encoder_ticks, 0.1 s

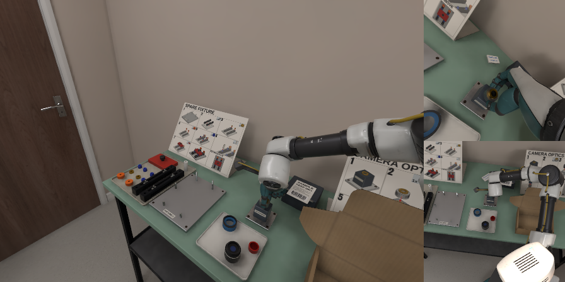R joints -20 121 103 -109 55 -84, 432 -480 942, 0 1 -100, 52 -86 0, 31, tips 15 24 125, 24 71 126, 7 69 125, -10 40 66, -21 39 60. Torso joints 289. Base. Camera 111 -53 1419, 76 -46 -45, -50 -86 4
1824,3421,3219,807,2679,1095,31,15,24,125,24,71,126,7,69,125,-10,40,66,-21,39,60,289,0,0,2048

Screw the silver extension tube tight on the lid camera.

1843,3394,3226,787,2679,1051,16,15,30,124,23,67,125,7,67,124,-10,40,66,-22,39,59,289,0,0,2048
